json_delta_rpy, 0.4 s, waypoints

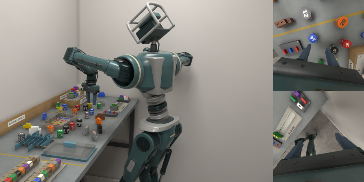R 329 -368 1081, 0 1 -100, -14 -99 -1, 110. L 450 81 959, 0 0 -100, 100 -3 0, 50. Base. Camera -830 1313 1457, 58 -78 -23, -80 -60 4

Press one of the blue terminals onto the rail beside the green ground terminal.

{"right": {"position": {"x": 0.0, "y": 0.0, "z": -0.2}}, "left": {"position": {"x": 56.7, "y": 136.7, "z": -1.3}, "rotation": {"roll": 0.1, "pitch": 0.1, "yaw": -23.3}}}
